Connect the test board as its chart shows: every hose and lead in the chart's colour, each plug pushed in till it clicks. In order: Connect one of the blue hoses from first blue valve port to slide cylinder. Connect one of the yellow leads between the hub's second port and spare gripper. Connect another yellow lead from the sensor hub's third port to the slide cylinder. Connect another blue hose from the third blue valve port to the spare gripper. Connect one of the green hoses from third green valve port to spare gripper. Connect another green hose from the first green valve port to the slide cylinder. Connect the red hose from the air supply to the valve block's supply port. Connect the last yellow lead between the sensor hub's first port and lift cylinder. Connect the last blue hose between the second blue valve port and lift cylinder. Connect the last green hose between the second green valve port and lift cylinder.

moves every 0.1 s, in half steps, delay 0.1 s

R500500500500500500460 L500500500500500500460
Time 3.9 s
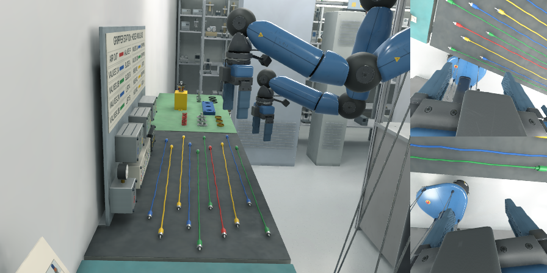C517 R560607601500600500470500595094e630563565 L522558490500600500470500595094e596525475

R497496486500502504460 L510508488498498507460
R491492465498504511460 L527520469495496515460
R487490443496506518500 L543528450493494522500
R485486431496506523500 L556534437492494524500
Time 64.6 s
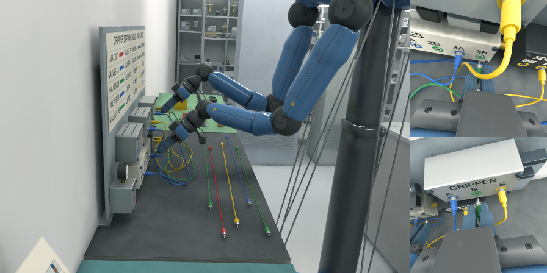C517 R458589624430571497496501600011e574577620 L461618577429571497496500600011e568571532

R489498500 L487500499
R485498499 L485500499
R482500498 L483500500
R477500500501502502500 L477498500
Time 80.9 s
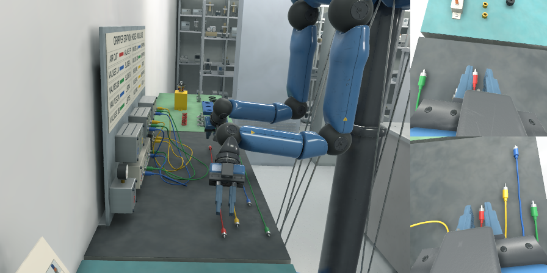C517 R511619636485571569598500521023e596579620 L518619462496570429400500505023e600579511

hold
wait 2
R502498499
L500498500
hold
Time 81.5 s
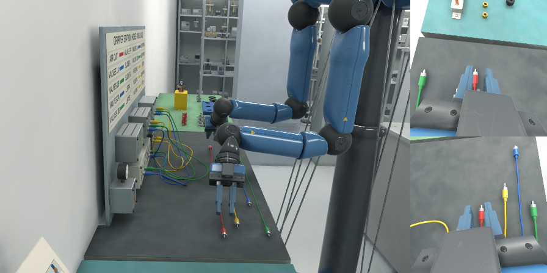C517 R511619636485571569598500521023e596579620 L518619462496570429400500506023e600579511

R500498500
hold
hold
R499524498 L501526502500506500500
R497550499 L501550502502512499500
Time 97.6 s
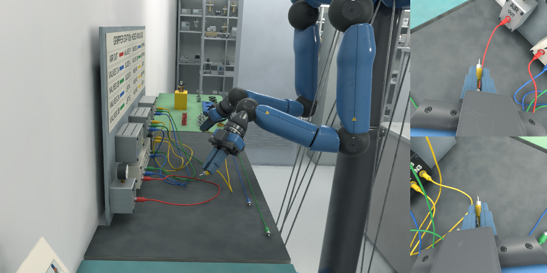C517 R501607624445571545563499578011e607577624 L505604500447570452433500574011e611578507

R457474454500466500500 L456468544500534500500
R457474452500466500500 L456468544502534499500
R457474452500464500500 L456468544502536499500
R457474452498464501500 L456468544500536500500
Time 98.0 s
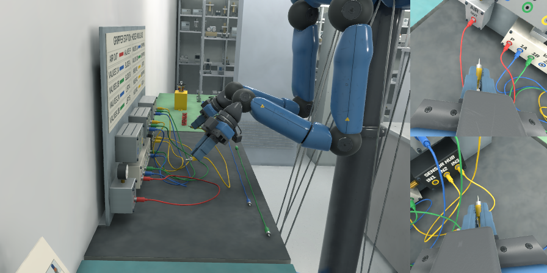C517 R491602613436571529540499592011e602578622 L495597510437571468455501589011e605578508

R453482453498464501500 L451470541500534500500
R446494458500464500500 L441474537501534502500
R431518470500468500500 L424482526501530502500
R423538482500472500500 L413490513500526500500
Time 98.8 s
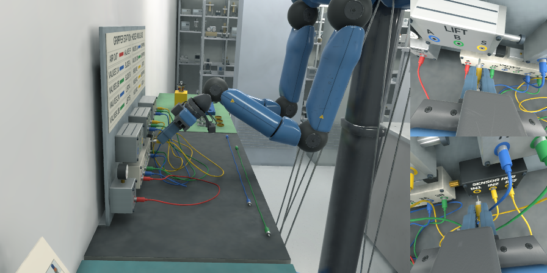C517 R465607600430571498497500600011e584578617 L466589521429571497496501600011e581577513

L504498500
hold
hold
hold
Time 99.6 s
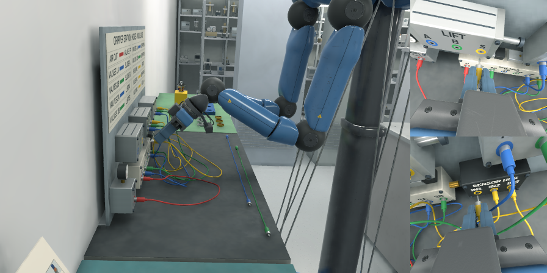C517 R465607600429571497496500600011e584578617 L466590521429571497496501600011e581577513

hold
hold
R494520500501498502500 L497498499
R487538500 L496496500
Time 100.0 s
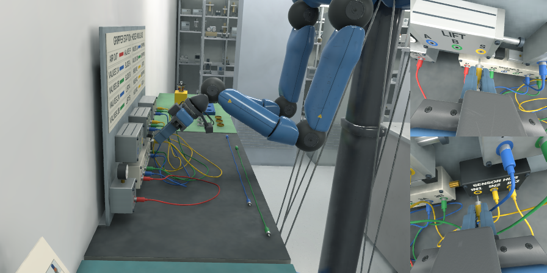C517 R465607600429571497496500600011e584578617 L466590521429571497496501600011e581577513

R483544500 L496498500502500499500
R483544500 L493498498
R485532499 L491498499
R487516499 L491500499
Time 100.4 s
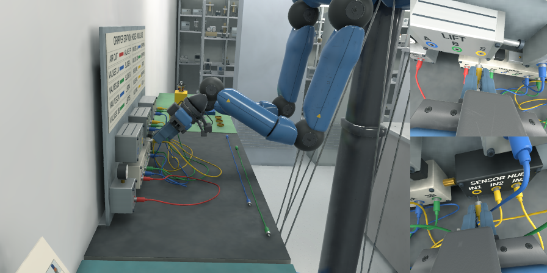C517 R462616600429570497496500600011e582578616 L465589521430571498496500600011e580577513

R487506500 L491500499
R487502500 L487500500
R483500500 L481500501
R477500500 L476498498
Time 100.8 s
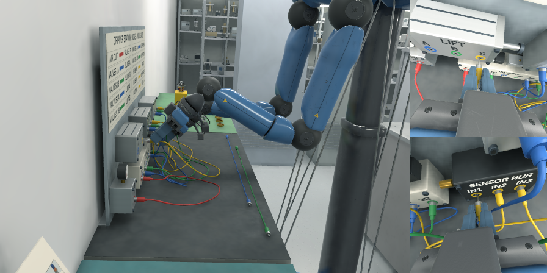C517 R459618600429570497496500600011e579578616 L462589521430571498496500600011e577577513

R468498499 L470498498
R466500500 L467498497
R468500501501500502500 L470498498
R475500501 L476500498
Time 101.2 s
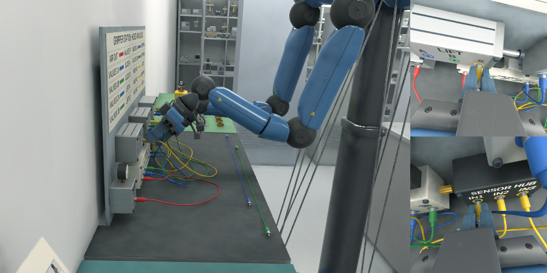C517 R455618599430571497495500600011e574577615 L459589521431572498496500600011e573575513

R483500500 L483500500
R490500502 L489500500
R492500501 L491500499
hold
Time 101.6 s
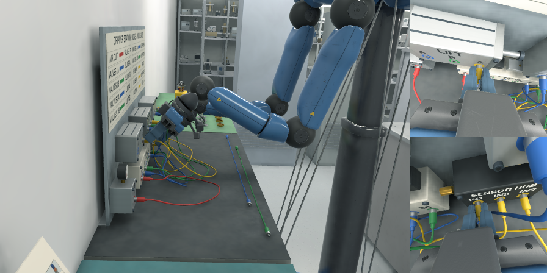C517 R455618599430571497495500600011e575577615 L459589521431572498496500600011e573576513

hold
R490500502501500502514 L491498499500500504515
R492500501501500502510 L493498498500500504512
R494500502 L496498500
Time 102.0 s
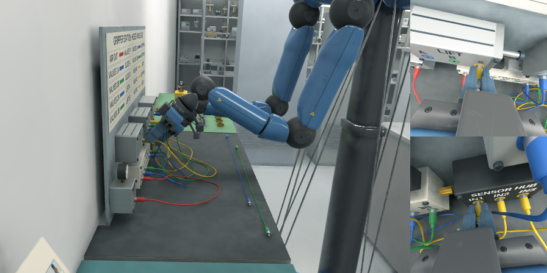C517 R455618599430571497495500600011e574577615 L459589521430571498496500600011e573576513

R496500501
R498500501 L500502500500498500500
R504496500 L507498502
R524476502 L524480502
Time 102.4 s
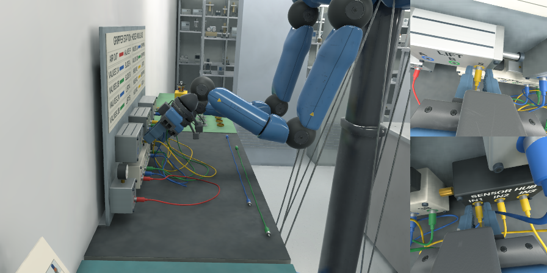C517 R455618599429571497495500600021e575577615 L458589521429571497496500600023e574576513

R546456502500502500500 L545464500
R563440502500508500500 L566462501500494500500
R572430505500514500500 L582470502500486500500
R577430512500518500500 L589480499500478500500
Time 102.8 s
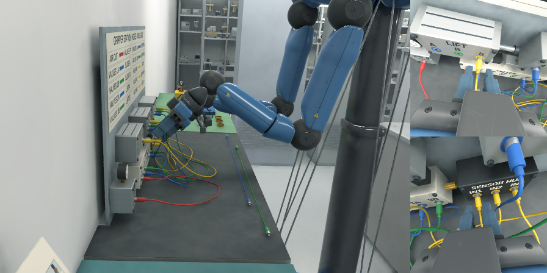C517 R463610600429571499498500600021e583578616 L467583521429571496494499600023e580577513

R577438523500522500500 L588492495500474500500
R571460542500530500500 L576508491501472502500
R565482561500536500500 L562522488501468502500
R557500573500536500500 L555528486500466500500
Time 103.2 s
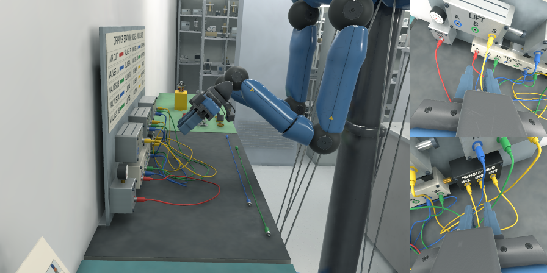C517 R480597605430571511515500599021e595579619 L486581520431570483475499597023e594579511

R550510578500536500500 L550528486502468499500
R548514578502538499500 L550528486502468499500
R550516578502538499500 L550528486500468500500
R550514578500538500500 L553528487500468500500
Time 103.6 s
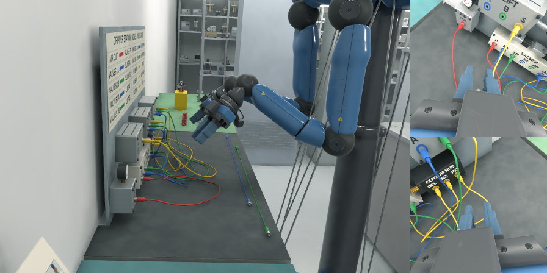C517 R492598622436571530542500591021e605578621 L498587517437570467452498588023e602579508

R550514578500538500500 L553528487501468502500
R550516578502536499500 L551528488501468502500
R550516578502536499500 L551530488502468499500
R552516577500538500500 L551528488502468499500
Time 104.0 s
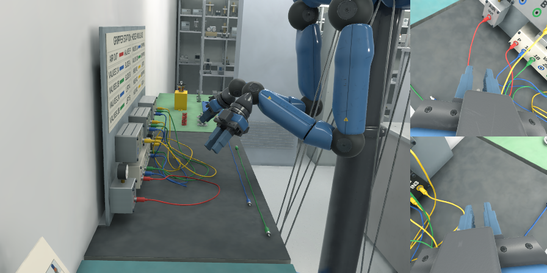C517 R503602639447571546565500576021e612576621 L509594514446569453432497573023e607578505

R552514577500538500500 L553528487500466500500
R551514575502536499500 L553528487500468500500
R551514575502536499500 L553528487502468499500
R551516575500536500500 L553530489502468499500
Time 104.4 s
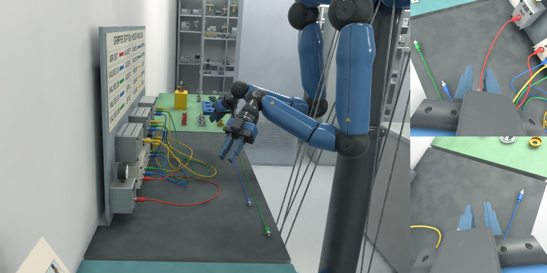C517 R516606659464571561586500551021e616576616 L522601511461570440414496551023e610577501

R551522575500536500500 L553536489502468499500
R550536573502536499500 L553550489502468499500
R548548566502534499500 L550562490501470502500
R538548552500528500500 L538558492500476500500
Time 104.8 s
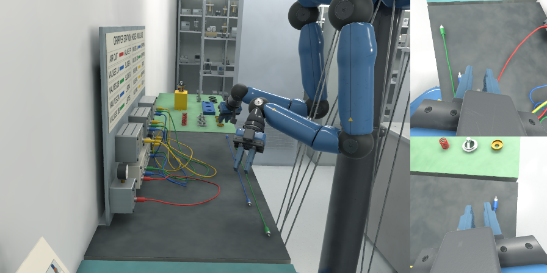C517 R526611673479571568596500529021e615576612 L533609509474570434405495531023e611577500

R524538536500518500500 L526544495502484499500
R511520519500508500500 L513522500502492499500
R504506505 L504506500
hold
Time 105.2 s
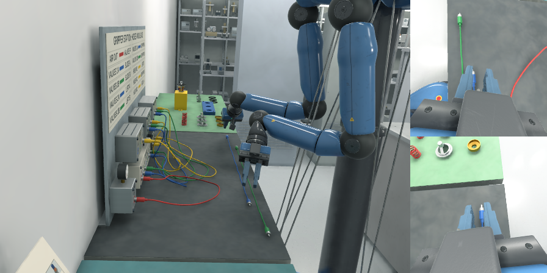C517 R532619682489571570599500515021e612576610 L539619508483570431402495519023e612577499

hold
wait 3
R500498500 L502498499
hold
hold
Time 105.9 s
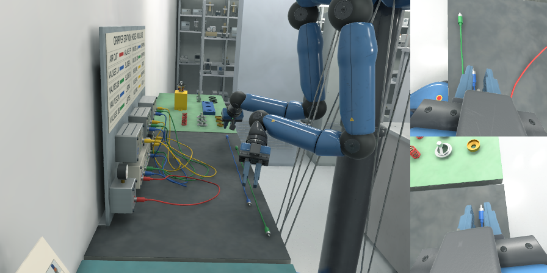C517 R532619682489571570599500515021e612576610 L539618508483571431402495519023e612577499

hold
R500524500499504498500 L500524500500502500500
R500550500 L500550500
R500560500502502499500 L500560500500502500500
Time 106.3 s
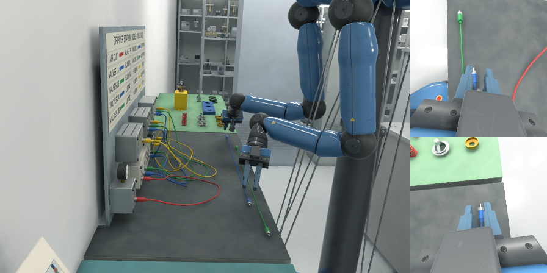C517 R532623682491571570599499513021e612576610 L540622507483571431402495519023e612577498

R500554500 L501554502
R499532498 L501532502
L500510500
R502502499498500501500
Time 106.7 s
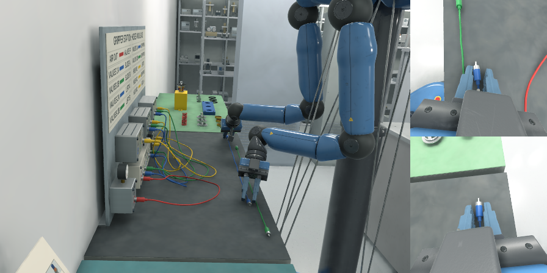C517 R532631681491570571599499513021e610577611 L539631508482570431402495520023e612577499

hold
hold
R502502499499500498479 L500500500500500500477
hold
hold
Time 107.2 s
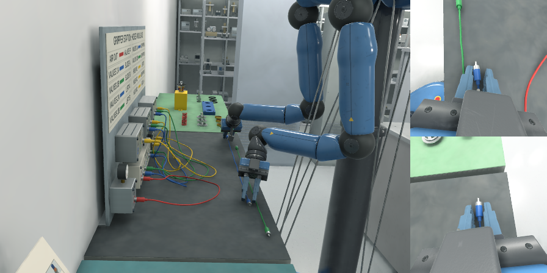C517 R532632681491570570599500513021e610577611 L539631508482570431402495520023e612577499

L500500500
hold
hold
R503502501
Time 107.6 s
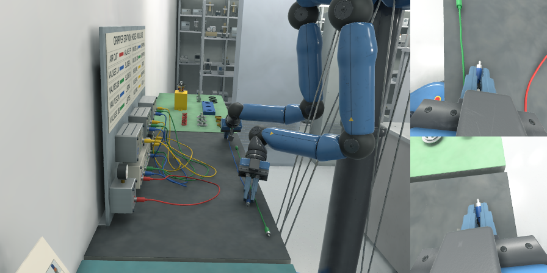C517 R532632681491571570599500513011e610577611 L539631508482571431402495520011e612577499

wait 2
R502472493500496500500 L501478504500504500500
R499442481500490500500 L501456508500508500500
R485438454500482500500 L492442507500512500500
R475450426500476500500 L480440503498518501500
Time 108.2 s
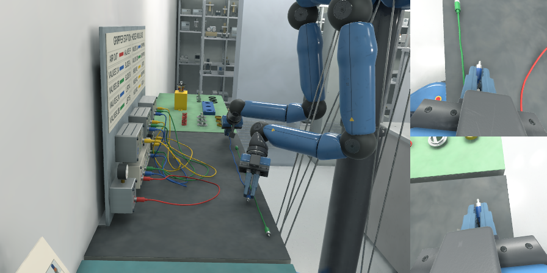C517 R532625679489571570599500516011e613576610 L539627509480571432403495523011e612576497

R465464411500474500500 L467452497497522499500
R461476406500472500500 L458468490497526499500
R458482405500472500500 L453474488498528501500
R460484402500472500500 L453474488498526501500
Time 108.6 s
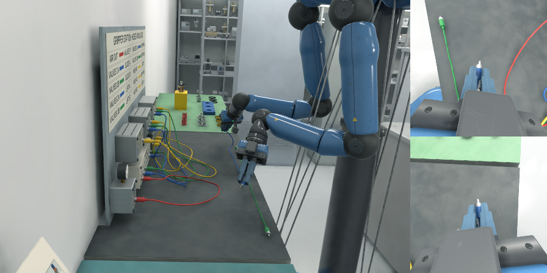C517 R524616658474570566593499538011e619575619 L532616508468570437409496541011e615576497

R461482399500472500500 L455474489498526501500
R461480399498472501500 L456474491500528500500
R459482400498472501500 L455474489500528500500
R459482400498472501500 L453474489500526500500
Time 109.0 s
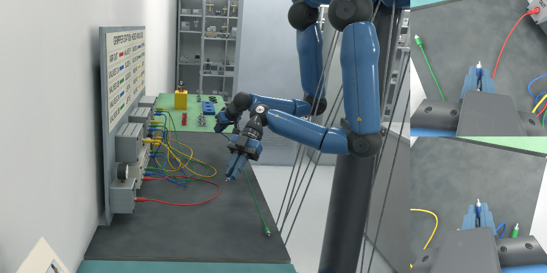C517 R516612636460570559583499556011e614576626 L521610505456570444420496559011e617576500

R459482400498472501500 L454476491498526501500
R460482397499470498500 L456476491498526501500
R460482397499470498500 L456474491499526498500
R461480399498472501500 L456474491499528498500
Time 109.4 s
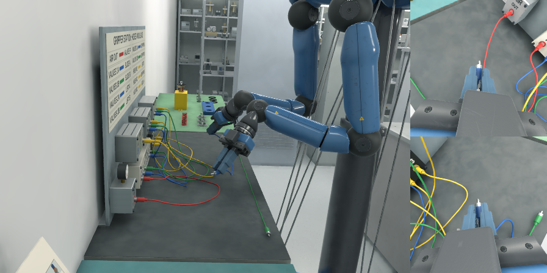C517 R508609617450570551570499571011e606577627 L512605503447570452431497573011e617576503

R460480397498472501500 L458474490498528501500
R462480397500472500500 L458474490498526501500
R463482399500472500500 L456474491500526500500
R463482399498472501500 L456474491500526500500
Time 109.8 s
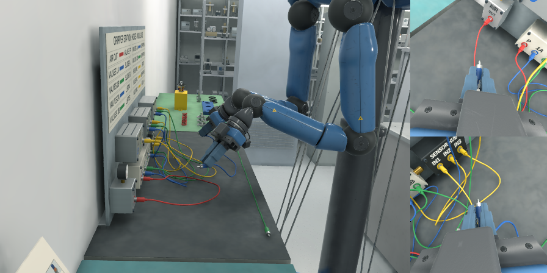C517 R500604594441570539554499584011e595579621 L503599501438570464448498585011e615577507

R463480399498472501500 L456474491500526500500
R463480399500470500500 L459474492499526498500
R464482398500470500500 L456474491498526501500
R463482401498472501500 L452476492498526501500
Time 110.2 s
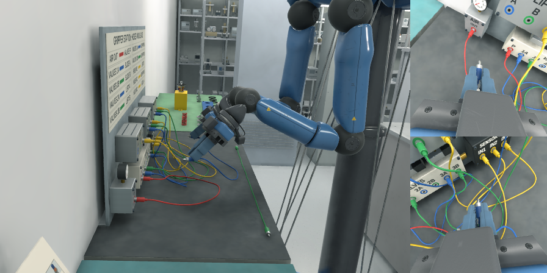C517 R491600569433570523532499595011e583578609 L492593499432570479469499595011e606578511

R458488405499472498500 L442480494500526500500
R448498412499470498500 L432486495499524498500
R432520438498470501500 L427492497499520498500
R421540465498474501500 L427498499500516500500
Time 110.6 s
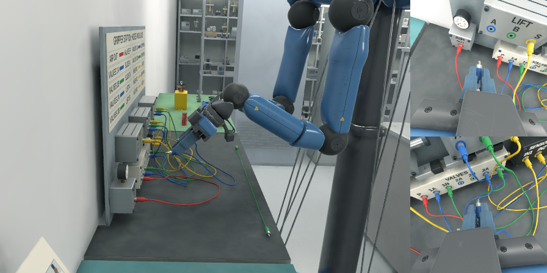C517 R482598550430571510513499599011e576576601 L480589497430570490485499599011e595579510

R431542487498480501500 L442498500500512500500
R452530498498486501500 L460498502498508501500
R477516502500492500500 L481498501
L496496501501502502500
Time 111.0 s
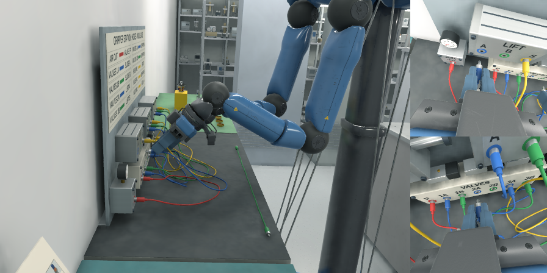C517 R468606545429571498497500600011e569574598 L467589497429571497495500600011e582578509

L504498499
hold
L500500500
hold
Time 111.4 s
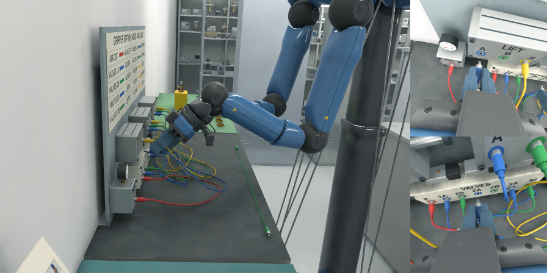C517 R467606545429571498496499600011e569573598 L466589497429570497496500600011e581577509

hold
L501500502
L501500502
hold
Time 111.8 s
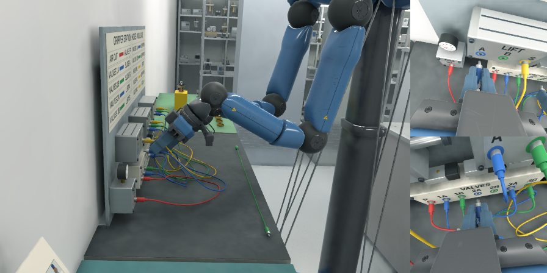C517 R467607545429571498496499600011e569574598 L466589497429570497496500600011e581577509

hold
hold
R491520499498500501500 L497500499499500498500
R485538499 L495500498
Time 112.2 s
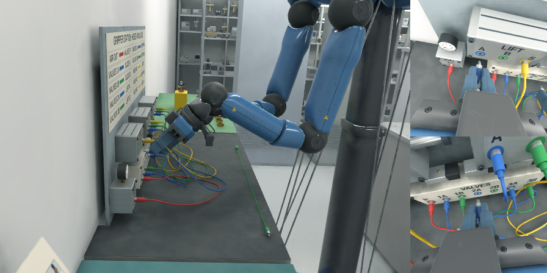C517 R466608545429571498496500600011e568573598 L466589497429571497496500600011e581577509

R483544500 L493498498
R483544500 L493498498
R485530499 L493500498
R487514499 L491500499
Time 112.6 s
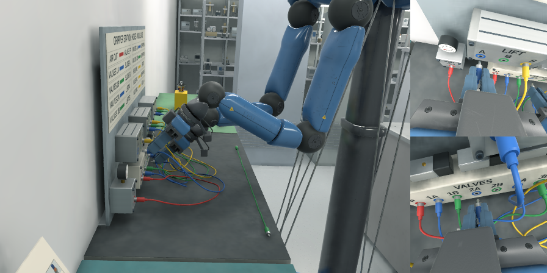C517 R463617545429571498496500600011e567573597 L464589497430571497496500600011e580577508

R487506500 L490498502
R487502500 L489498500
R485500499 L485498499
R482498498 L481500501
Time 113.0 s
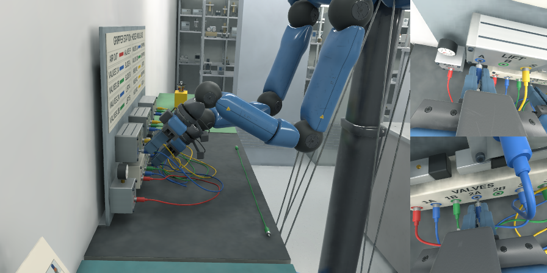C517 R459618545429570497496500600011e563571596 L462589497430571497496500600011e577577508

R479500501 L477500500
R472500500 L470500498
R472500500 L470500498
R475500501 L476500498
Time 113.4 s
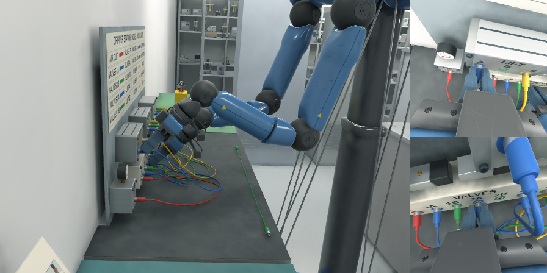C517 R457618545430571497496500600011e560570594 L460589497431572497496500600011e573576508

R487500500 L484500497
R496500500 L491500499
R496500501 L491500499
hold
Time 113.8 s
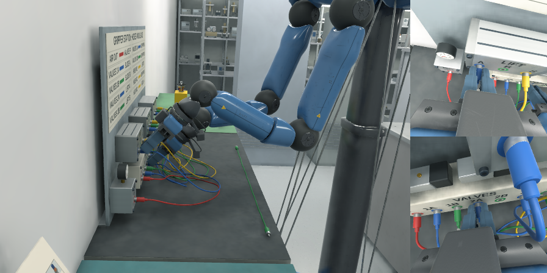C517 R457618545430571497496500600011e561570595 L460589497431572497496500600011e574576508

L489500500
hold
R494500502500500500515 L489500500499500503515
R496500501500500500512 L491500499499500503512
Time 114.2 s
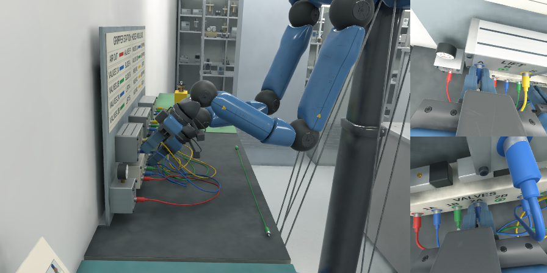C517 R457618545430571497496500600011e561570595 L460589497430572497496500600011e574576508

R498500501 L494500500
R501500502 L498502501
R504500500 L504500500
R506498500 L506498500
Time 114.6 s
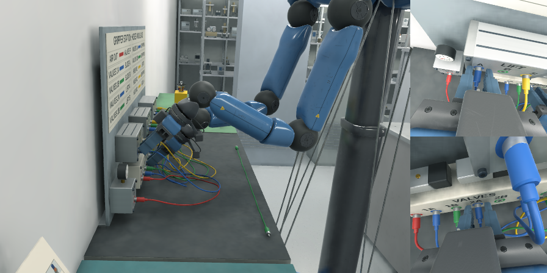C517 R457618545430571497496500600023e562570595 L459589497430571497496500600023e574576508

R509494501 L511494500
R524478502 L524480502
R543456501500502500500 L543464501500498500500
R561442503500508500500 L566462501500490500500
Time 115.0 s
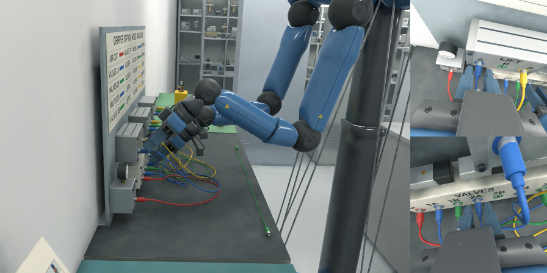C517 R462613545430571497496500600023e566572597 L464585497430571497496500600023e578577508

R570432506501512502500 L585470499500484500500
R577430512501516502500 L592482496500478500500
R579438522500522500500 L592494489500472500500
R574460545500528500500 L578510480500468500500
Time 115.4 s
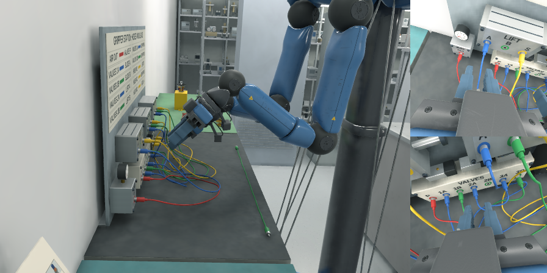C517 R479599548429570506508501600023e575575601 L484581496431571485479500598023e594579510

R568480569500534500500 L565522474500468500500
R562500586502538499500 L557526470500466500500
R557512592502538499500 L557528470500466500500
R556516594500536500500 L557528470499466498500
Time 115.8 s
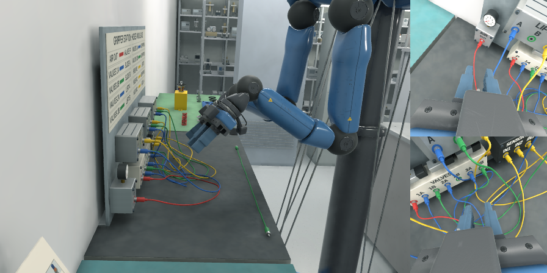C517 R491597563433570522531500595023e581577606 L496585490436571470458500591023e604578511

R558514594500536500500 L557528470499466498500
R558514594502538499500 L559528470500466500500
R557516592502538499500 L559528470500466500500
R557518592500538500500 L557528470500468500500
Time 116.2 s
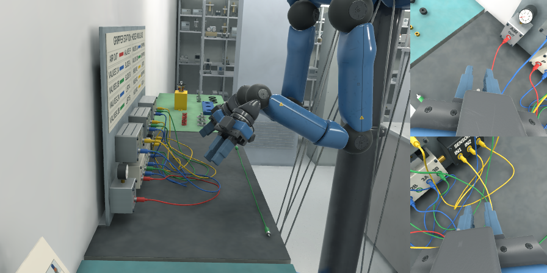C517 R506601586442571541558500581023e592579618 L511593483447571453433500575023e617576511

R558516594500538500500 L557528470500468500500
R558516594502536499500 L559528470500466500500
R559516591502536499500 L560528472499466498500
R559516591502536499500 L560528472499466498500
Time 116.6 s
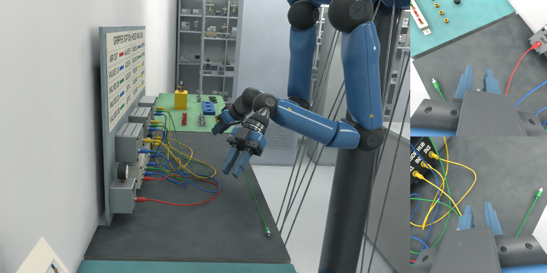C517 R517604604454571554576500565023e599578625 L522598477459571443419500558023e624575511

R559516589500536500500 L560530472500466500500
R560518587500536500500 L560532472500466500500
R559522585502536499500 L561534473500466500500
R555536580502534499500 L559548474500468500500
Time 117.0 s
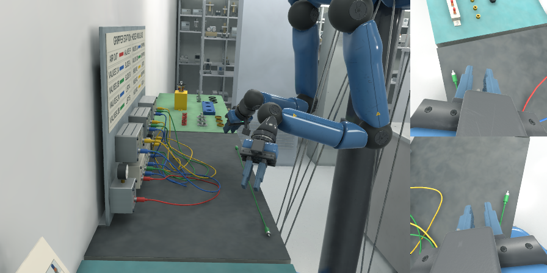C517 R531609626473571565592500539023e613575633 L537606470477571433405500532023e630572512

R549548574500530500500 L555562475500470500500
R538546556500522500500 L542556482499476498500
R526534537500516500500 L530542489499484498500
R513518517 L515522494500492500500
